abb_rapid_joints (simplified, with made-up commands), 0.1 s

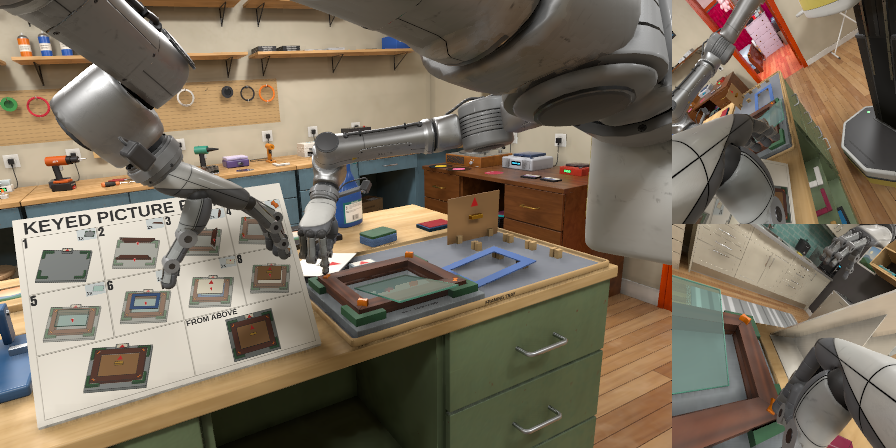R joints 73 19 -67 60 113 -72 -75, 653 56 924, -3 5 -100, -50 87 6, 0, tips 22 47 87, 19 50 134, 6 47 81, -11 43 71. L joints 72 100 -79 124 133 -57 -69, 446 366 1068, 0 0 -100, 5 100 0, 104, tips 7 24 126, 25 -126 126, 7 -127 126, -11 -127 123. Torso joints 796. Base. Camera -61 605 1266, 74 -61 -26, -65 -76 -7
T_ROB_R: MoveAbsJ [72.7,19.4,-67.1,60.1,112.8,-72.0,-75.0], v10, fine, tool0;
T_ROB_R: g_MoveTo 0.0;
T_ROB_R: Set_thumb [22.4,47.3,86.7];
T_ROB_R: Set_index [18.9,49.6,133.8];
T_ROB_R: Set_middle [6.3,46.9,80.6];
T_ROB_R: Set_ring [-11.0,43.4,71.3];
T_ROB_L: MoveAbsJ [72.4,99.7,-78.7,123.6,133.3,-56.8,-69.1], v10, fine, tool0;
T_ROB_L: g_MoveTo 103.7;
T_ROB_L: Set_thumb [7.1,23.9,126.2];
T_ROB_L: Set_index [24.9,-126.4,126.4];
T_ROB_L: Set_middle [6.8,-127.0,126.4];
T_ROB_L: Set_ring [-11.5,-127.2,122.5];
Set_torso [795.9];
Set_base [0.0,0.0,0.0];

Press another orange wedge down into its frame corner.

T_ROB_R: MoveAbsJ [72.0,18.6,-67.3,58.6,112.3,-71.9,-76.1], v60, fine, tool0;
T_ROB_R: Set_thumb [22.7,47.3,86.5];
T_ROB_R: Set_index [17.9,52.6,134.8];
T_ROB_R: Set_middle [6.3,46.9,80.5];
T_ROB_R: Set_ring [-11.0,43.4,71.2];
T_ROB_L: MoveAbsJ [72.4,99.6,-78.6,123.5,133.4,-56.9,-69.0], v10, fine, tool0;
T_ROB_L: g_MoveTo 103.3;
T_ROB_L: Set_thumb [7.1,24.8,126.2];
T_ROB_L: Set_index [25.4,-126.5,125.6];
T_ROB_L: Set_middle [6.8,-126.9,126.4];
T_ROB_L: Set_ring [-11.4,-128.0,122.3];
